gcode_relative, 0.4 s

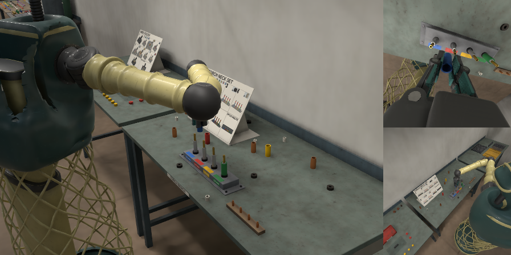R 435 -447 216, -1 -1 -100, -41 -91 1, 22. Base. Camera -858 -1429 957, 71 56 -43, 60 -80 -5

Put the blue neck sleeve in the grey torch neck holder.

G91 G1 X20.6 Y42.5 Z-17.2 A0.0 B0.0 C0.0 S13.3
M100 (base) -0.3 0.0 0.0
